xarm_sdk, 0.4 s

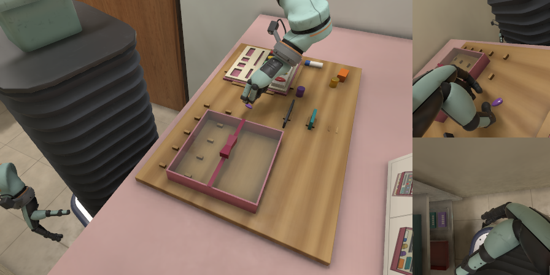R 136 -236 551, 67 57 -47, -5 -60 -80, 81, tips 13 -10 103, 18 89 104, 3 90 105. L 402 260 845, -18 2 -98, 7 100 0, 10, tips 14 -23 91, 15 -56 92, 5 -36 63. Base. Camera 661 -176 1255, -47 48 -74, 74 68 -2
right.set_servo_cartesian([135.7, -235.7, 551.4, -120.5, -21.9, -37.2])
right.set_gripper_position(850)
right.move_thumb(12.7, -10.5, 103.3)
right.move_index(17.8, 89.1, 104.2)
right.move_middle(3.4, 89.7, 105.3)
left.set_servo_cartesian([401.5, 260.5, 845.4, 179.9, -10.6, 176.0])
left.set_gripper_position(107)
left.move_thumb(14.3, -23.1, 90.7)
left.move_index(14.7, -55.5, 91.6)
left.move_middle(5.5, -36.1, 62.5)
base.move(0.0, 0.0, 0.0)

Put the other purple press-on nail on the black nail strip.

right.set_servo_cartesian([135.6, -235.6, 551.5, -120.5, -21.8, -37.2])
right.move_thumb(12.6, -10.3, 103.3)
right.move_index(17.8, 89.0, 104.3)
right.move_middle(3.4, 89.6, 105.3)
left.set_servo_cartesian([401.7, 259.9, 840.2, 179.7, -11.0, 169.3])
left.move_thumb(14.3, -22.9, 90.7)
left.move_index(14.7, -55.6, 91.6)
left.move_middle(5.5, -36.2, 61.8)
